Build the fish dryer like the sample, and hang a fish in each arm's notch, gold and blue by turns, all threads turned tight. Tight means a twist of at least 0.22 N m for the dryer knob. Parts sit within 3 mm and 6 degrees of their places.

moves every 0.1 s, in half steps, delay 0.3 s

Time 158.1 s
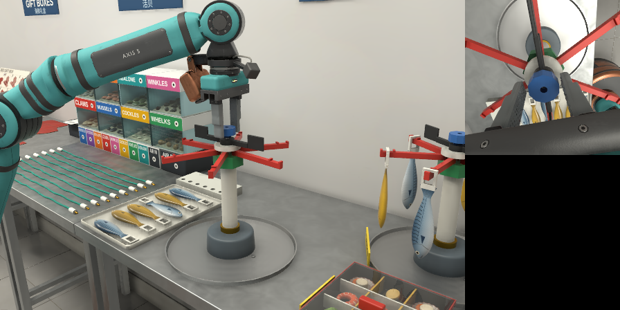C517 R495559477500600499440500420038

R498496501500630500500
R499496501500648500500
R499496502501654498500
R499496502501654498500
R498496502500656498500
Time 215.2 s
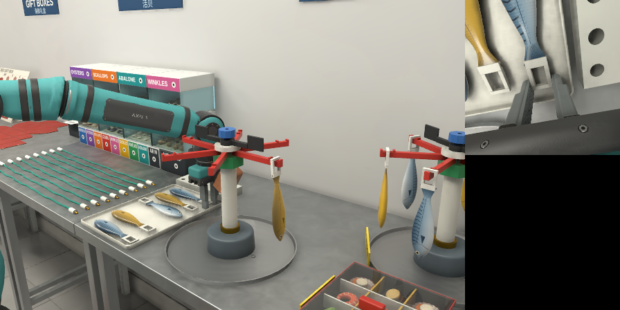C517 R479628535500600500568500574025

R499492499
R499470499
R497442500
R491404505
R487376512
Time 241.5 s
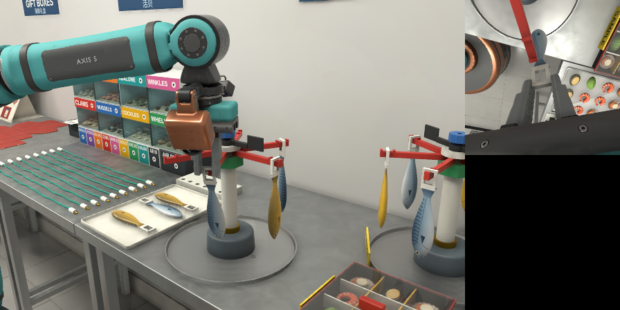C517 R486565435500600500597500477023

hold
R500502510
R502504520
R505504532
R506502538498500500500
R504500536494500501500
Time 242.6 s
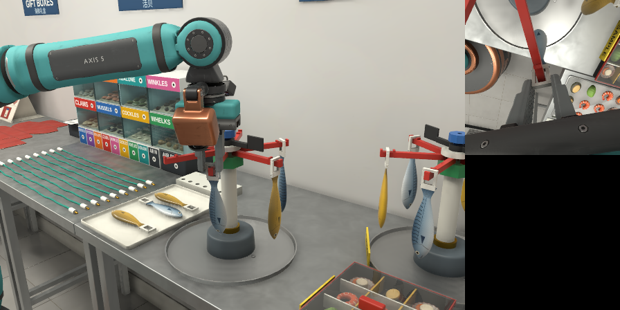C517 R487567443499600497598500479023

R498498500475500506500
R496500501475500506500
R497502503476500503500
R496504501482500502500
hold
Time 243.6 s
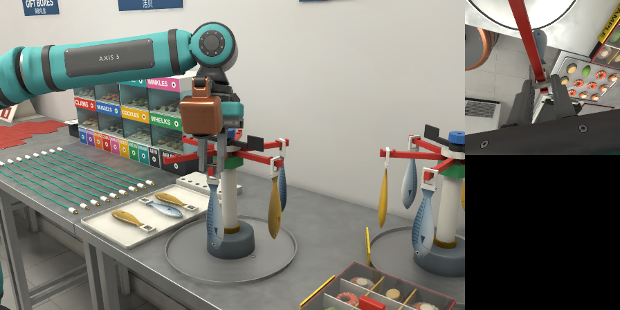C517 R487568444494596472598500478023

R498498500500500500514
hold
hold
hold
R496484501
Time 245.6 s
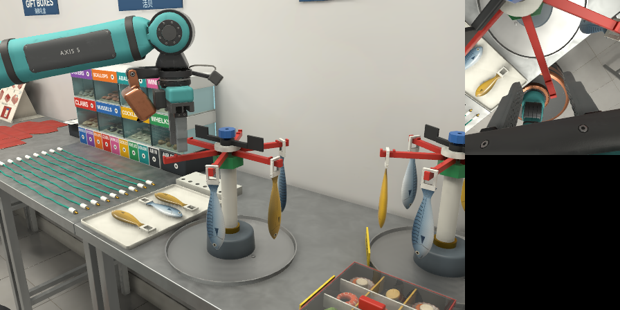C517 R469564468499600499532499405054

R496506501500500500497
hold
R498498499500500500497
hold
R498498499501500498497
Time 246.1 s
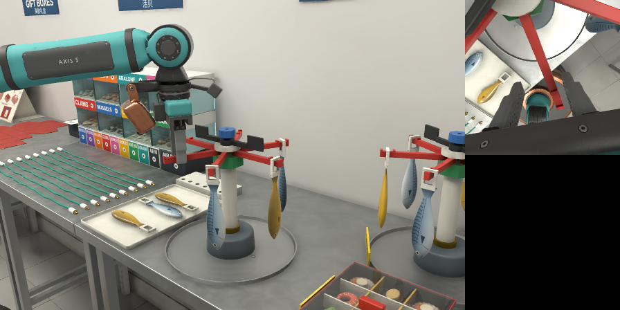C517 R469569469500600500530500404051

hold
R496498501500500500497
hold
R497498501500500500497
hold
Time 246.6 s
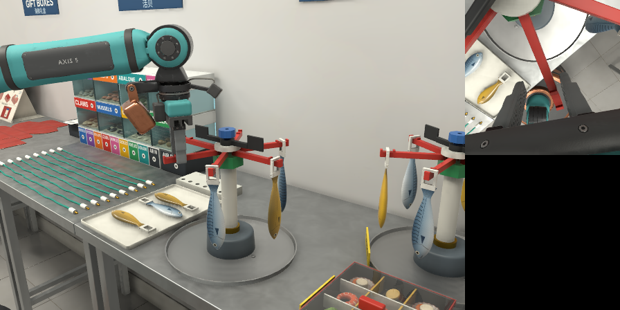C517 R469569469500600500530500404042

R498496499500500500497
hold
R498498499500500500497
hold
R497498501500500500497
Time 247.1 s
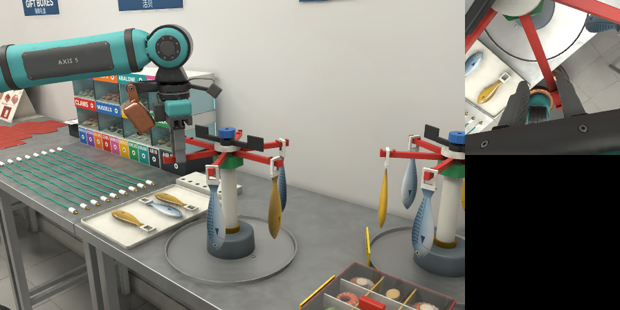C517 R469569469500600500530500404036

hold
R497498501500500500497
hold
R497498501501500498497
hold
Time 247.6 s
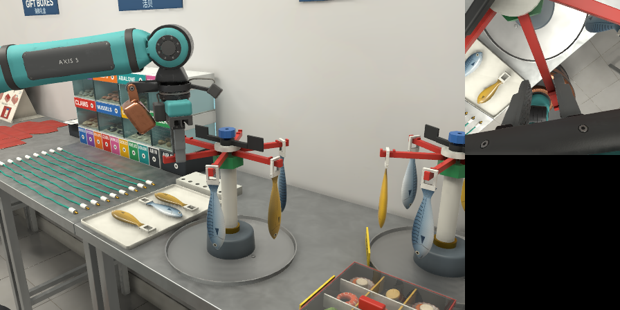C517 R469569469500600500530500404027

R497498501500500500497
hold
R497498501500500500497
hold
R496498501500500500497
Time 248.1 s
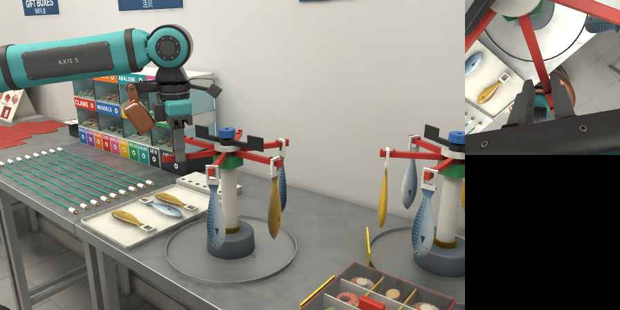C517 R469569469500600500530500404022

hold
R496498501500500500497
hold
R497496501500500500497
hold
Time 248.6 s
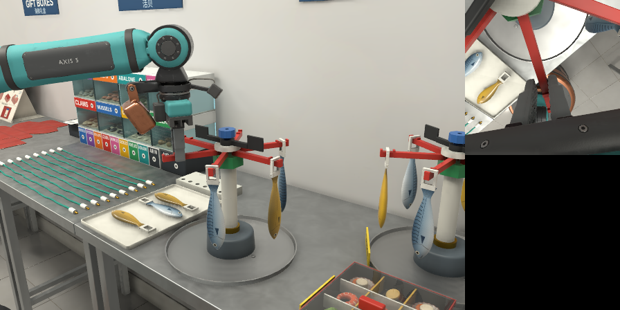C517 R469569469500600500530500405013

R497498501500500500497
R497498501
hold
hold
hold
hold
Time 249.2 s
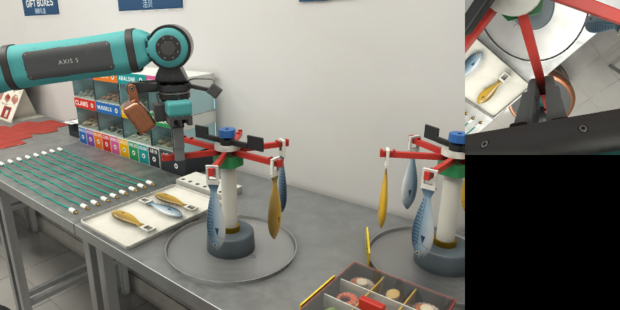C517 R469569469500600500530500404009

R497498501500500500521
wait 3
R497482501
R497458501500498500500
R493440517501478498500
R482438543501444498500
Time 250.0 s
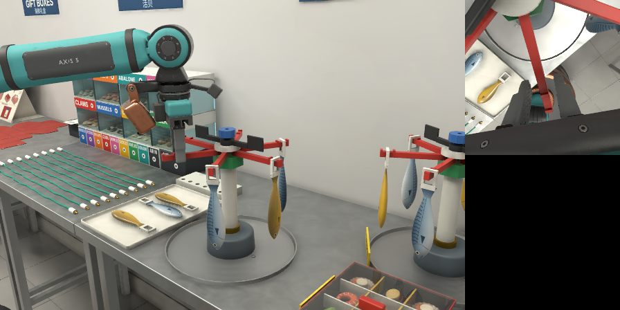C517 R469569469500600500530500404030

R468458570501408498500
R452490584501386498500
R436522588500376500500
R426550584499376502500
R423572579498378501506
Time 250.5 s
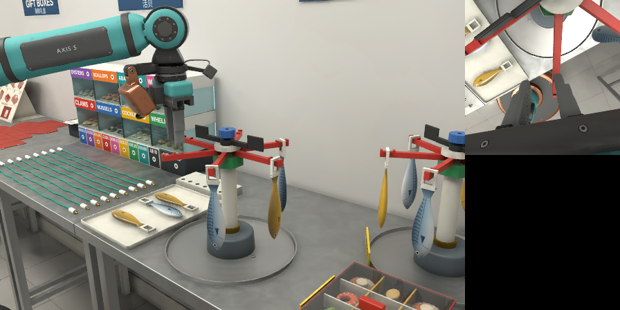C517 R466561476501600500557500417030

R425590569498380501500
R433606558498384501500
R443624546500388500500
R456640533500392500500
R466656519502398500500
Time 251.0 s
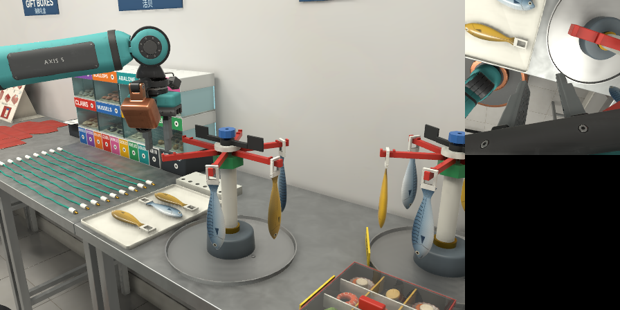C517 R453572491500600499599500486036

R475662509502406500500
R482662502502414501500
R487646500502432501500
R491618499501454498500
R493580499501476498500
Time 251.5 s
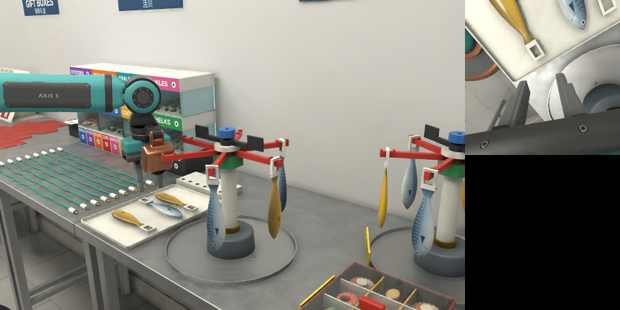C517 R446601496500600499585500553036

R496544499
R497518500500496500500
hold
hold
hold
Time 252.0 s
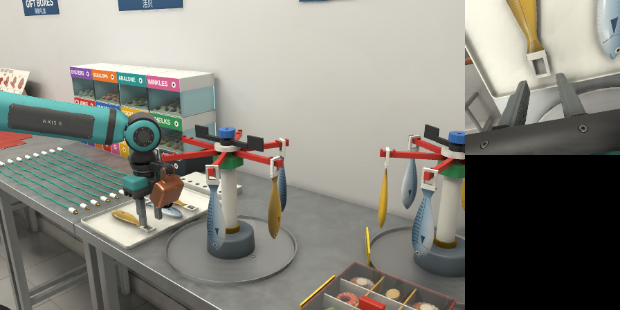C517 R444620496500600500568500573036

hold
hold
hold
R500498497
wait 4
R497514500
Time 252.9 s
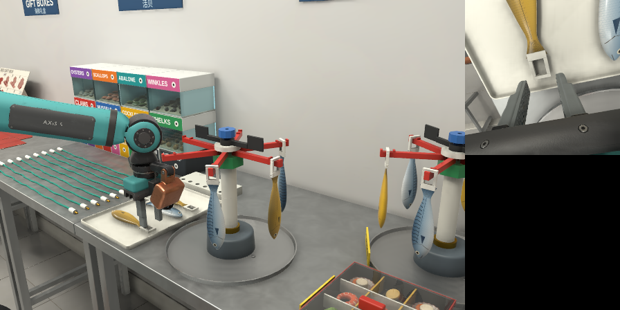C517 R444621496500600500568500573036

R497530500
R497540500
R497540500
R497528500
hold
hold
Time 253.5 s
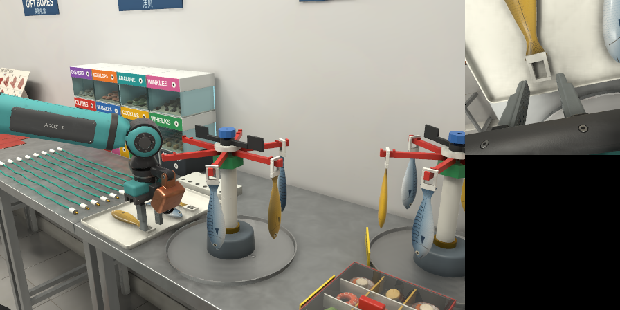C517 R444624496500600500568500573036

R499500499500500500497
R499498499500500500496
hold
R497498500500500500497
hold
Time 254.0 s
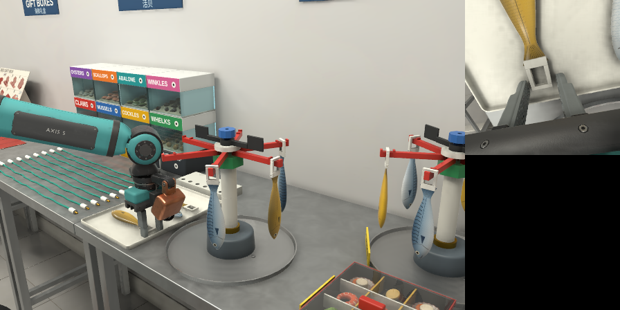C517 R444628496500600500568500573033

R497498500500500500497
hold
R499498499501500499497
hold
hold
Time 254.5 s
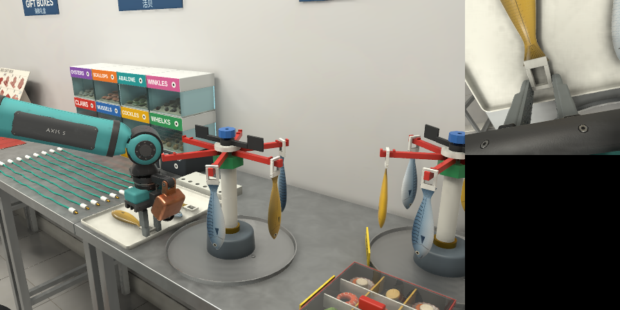C517 R444628496500600500568500573026

hold
hold
R500470500
R499440501
R493398507
R484372512
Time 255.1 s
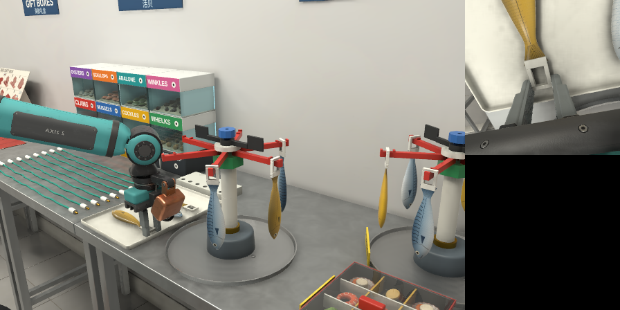C517 R444628496500600501568500573024

R477356519
R469350526499500501500
R463350531
R461350534
R456352538
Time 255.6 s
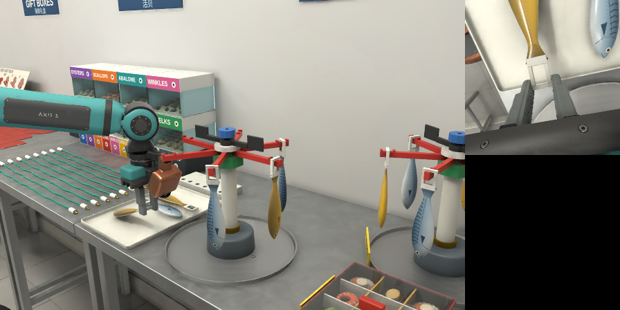C517 R443610498500600500568499573025

R458356534500504500500
R467370517500524500500
R480390491500550500500
R500424455501584501500
R518456425501610501500
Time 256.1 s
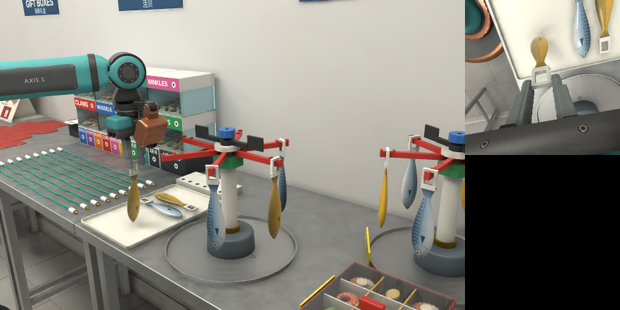C517 R436582504500600500568500573025

R530480406502628501500
R537490398500634500500
R538494394500638500500
R539494394498638500500
R538494393498638500500
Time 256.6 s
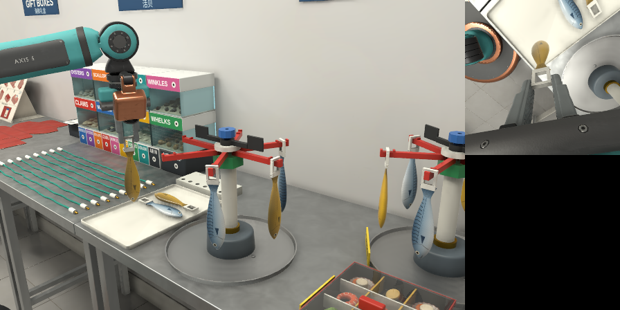C517 R436567497500600500596500528024

R540494394498638501500
R541494396498636501500
R543494406500626500500
R551496433499596499500
R556496465498562499500
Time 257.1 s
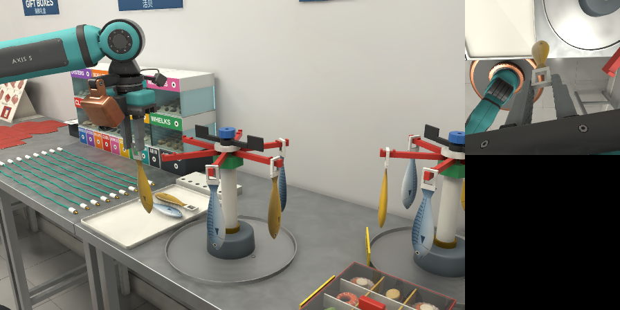C517 R444566477500600500580500441024

R544498487
R526498499
R508498501
hold
hold
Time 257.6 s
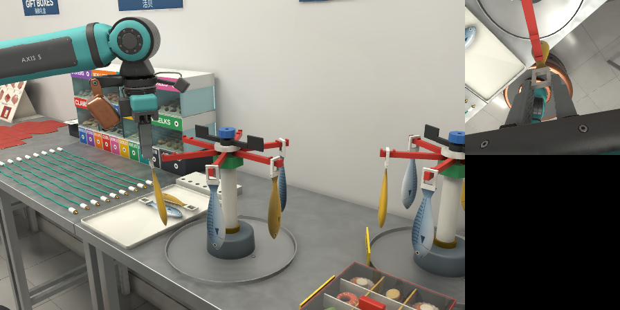C517 R453566464500600500531500405024

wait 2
R509500505
R520504509
R532504512
R538504512
R532506510499500502500
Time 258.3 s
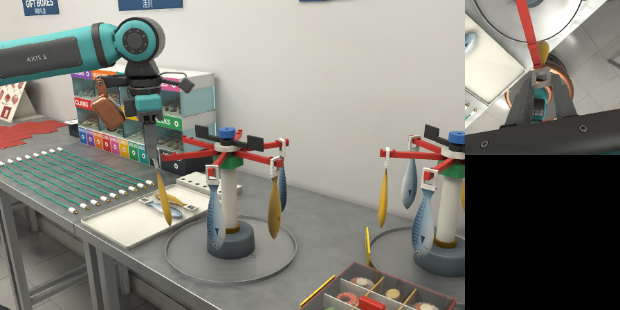C517 R455566465500600500530500405024

R523510507499500504500
R513510506
hold
hold
hold
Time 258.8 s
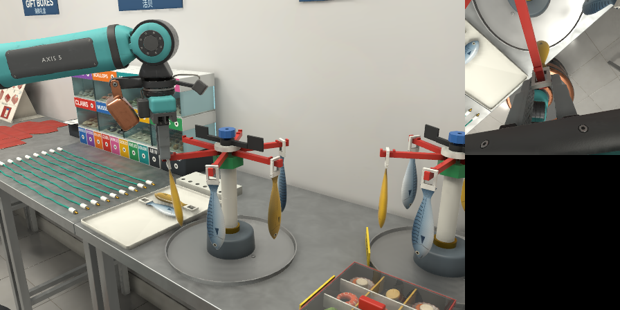C517 R462567467499600499530500405024

R498498499500500500512
hold
hold
hold
R497494501
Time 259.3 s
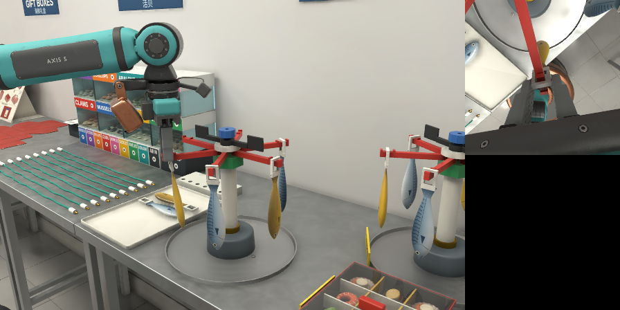C517 R462568467498600499530500405037

R498474506500496500500
R502450515500488500500
R514430542499464502500
R528424575499440502500
R540428603499416502500
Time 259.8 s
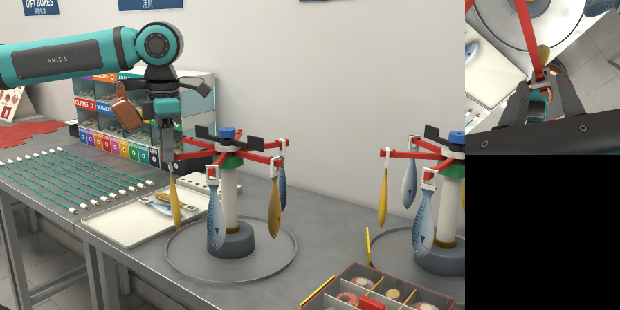C517 R463568467498600499530500405036

R547436620499402502500
R544450629499394502500
R540470633499390502500
R532500635499388501500
R524530630498388501500
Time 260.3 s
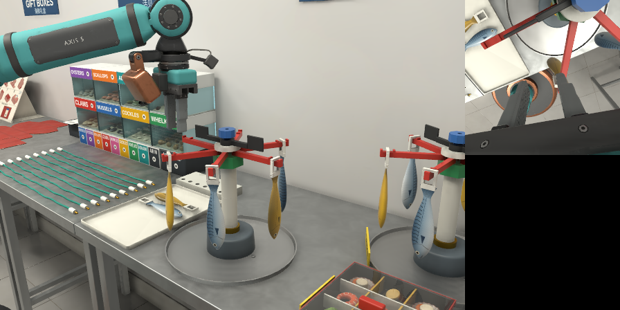C517 R468554481497600498564500423036

R514562626498390501500
R506588617498396501500
R498614605498402500500
R493634592500408500500
R485652573502416500500
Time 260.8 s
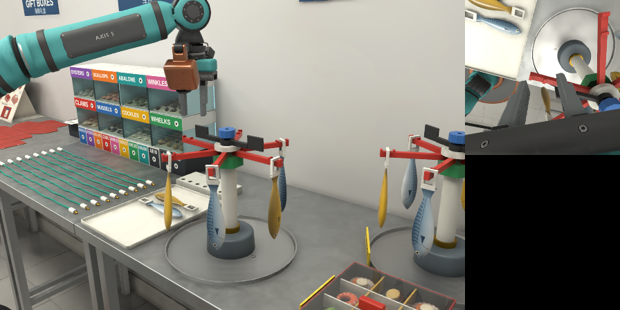C517 R475555506499600494599500487036

R483662555504426499500
R478672534508438501500
R476674519508448502500
R475670505508456505500
R476660499506462505500
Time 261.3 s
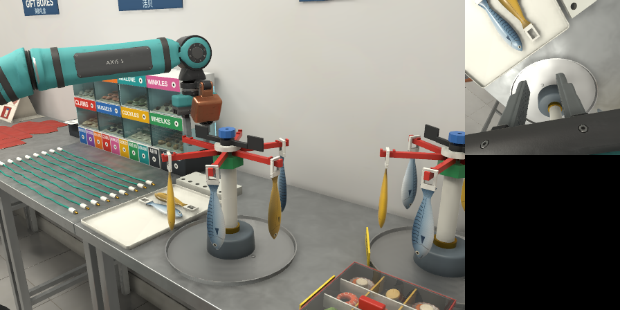C517 R474580524502600494588501547036

R481632497505474504500
R487600499504484501500
R493558499
R496528498
R497508500500500500500
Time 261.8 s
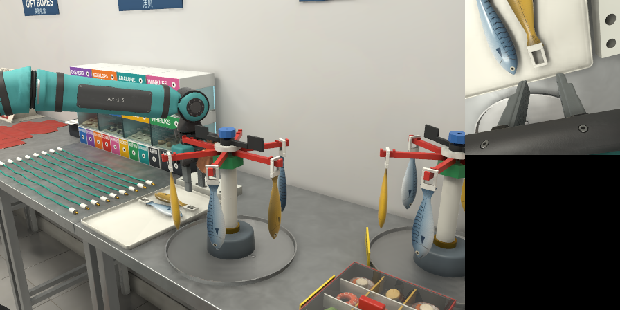C517 R470613526500600499570501571036

R499500499
hold
hold
hold
hold
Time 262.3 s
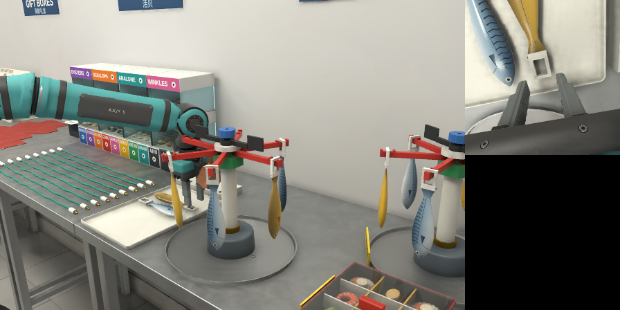C517 R469620526500600500568500573036

hold
R499514501
R499530501
R499542501
R497540500
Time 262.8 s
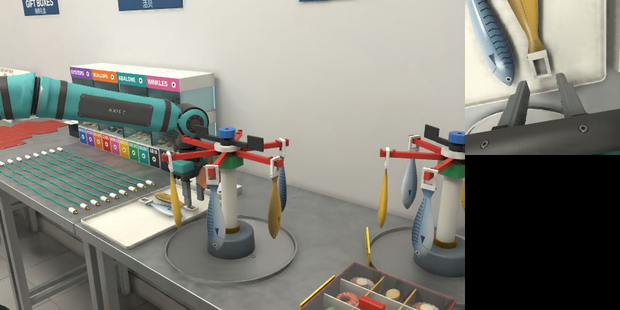C517 R469620526500600500568500573036

R499528499
hold
hold
R497500500500500500497
R497498500500500500496
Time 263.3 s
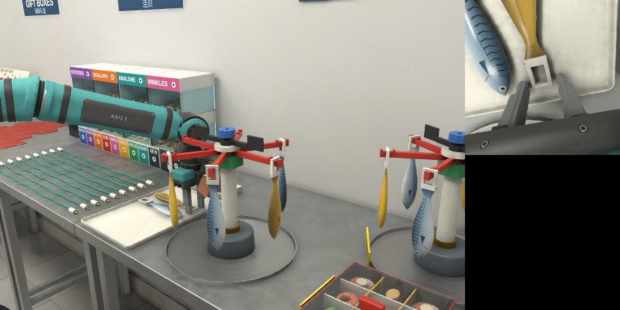C517 R469627526500600500568500573036

hold
R499498499500500500497
hold
R499498499500500500497
hold
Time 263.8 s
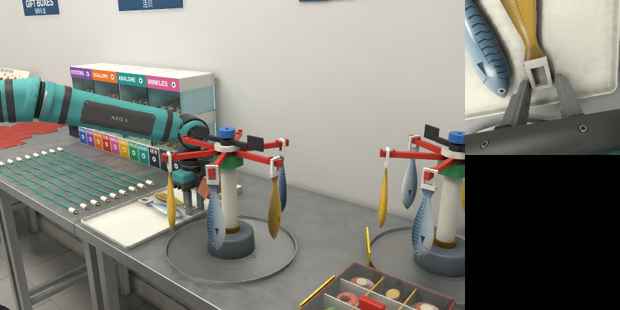C517 R469628526500600500568500573032

R499498501500500500497
hold
hold
R499498499
hold
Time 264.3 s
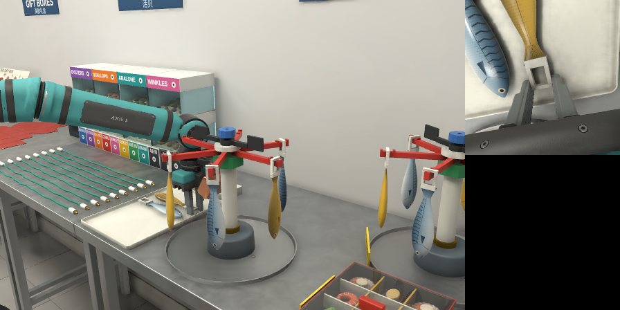C517 R469628526500600500568500573025

hold
hold
R497470500
R497440500
R491398505
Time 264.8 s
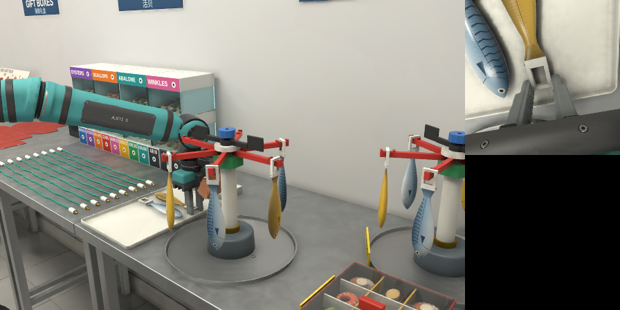C517 R469628526500600500568500573025

R484370512
R477354519
R471348524
R466350531
R460352534
